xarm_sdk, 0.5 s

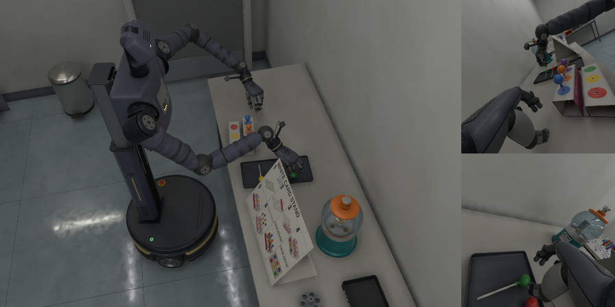R 684 -121 838, 18 -6 -98, 81 -55 19, 42, tips 15 18 124, 24 75 126, 6 76 126, -10 40 66, -22 39 59. L 500 272 833, 11 -38 -92, -58 72 -37, 42, tips 15 -18 124, 23 -76 125, 7 -75 125, -10 -40 66, -21 -39 59. Base. Camera 539 -1342 2453, -7 63 -78, 100 4 -6
right.set_servo_cartesian([684.5, -121.1, 838.3, 169.3, -3.1, 56.6])
right.set_gripper_position(372)
right.move_thumb(14.9, 18.5, 124.3)
right.move_index(24.0, 75.4, 125.6)
right.move_middle(5.7, 75.6, 125.8)
right.move_ring(-10.0, 39.9, 65.6)
right.move_little(-21.6, 39.3, 59.3)
left.set_servo_cartesian([500.4, 271.9, 833.2, -157.8, -7.9, -144.6])
left.set_gripper_position(375)
left.move_thumb(14.8, -18.0, 124.4)
left.move_index(23.3, -75.8, 125.5)
left.move_middle(6.8, -74.9, 125.4)
left.move_ring(-9.7, -40.0, 66.1)
left.move_little(-21.4, -39.2, 59.3)
base.move(0.0, 0.0, 0.0)

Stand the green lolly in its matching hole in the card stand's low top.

right.set_servo_cartesian([683.9, -122.2, 806.1, 169.1, -3.0, 56.7])
right.set_gripper_position(308)
right.move_thumb(14.9, 22.5, 124.3)
right.move_index(24.0, 72.4, 125.6)
right.move_middle(5.9, 70.9, 125.8)
right.move_ring(-10.0, 40.0, 65.2)
right.move_little(-21.3, 39.3, 59.3)
left.set_servo_cartesian([500.3, 272.0, 833.3, -157.8, -7.9, -144.7])
left.set_gripper_position(374)
left.move_thumb(14.8, -17.9, 124.3)
left.move_index(23.3, -76.7, 125.4)
left.move_ring(-9.7, -40.0, 65.9)
left.move_little(-21.1, -38.6, 59.1)
